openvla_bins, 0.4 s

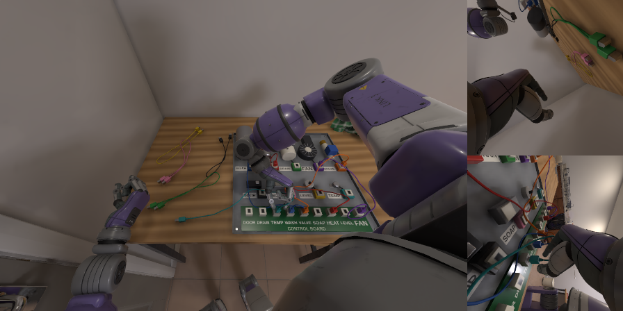R 150 164 515, 1 99 10, 99 0 -11, 10, tips 15 29 125, 15 65 125, 7 44 74, -10 40 66. L -323 82 467, -65 -61 46, -76 53 -38, 12, tips 15 -27 124, 15 -66 125, 6 -43 74, -10 -40 66. Base. Head -28 50. Camera 1410, 0 -64 -76

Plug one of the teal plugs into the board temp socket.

128 128 128 128 128 128 5 128 133 128 128 124 128 128 128 128 128 128 128 128 128 128 128 128 128 33 128 128 128 128 128 128 128 128 128 128 128 128 128 128 128 128 128
